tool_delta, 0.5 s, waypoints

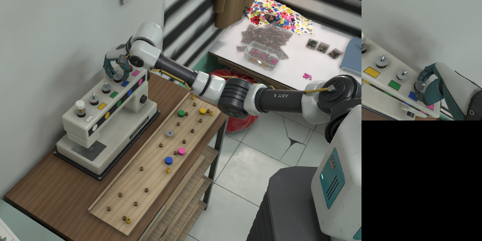R -135 971 1042, 0 100 0, -86 0 51, 29, tips 15 25 124, 24 69 125, 7 69 125, -10 43 56, -22 42 51. Base. Camera 1207, 5 75 66, 100 -7 0

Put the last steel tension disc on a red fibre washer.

R498495474500500500501t500500500i499501500m500500500r500498506l501498507 B500500500
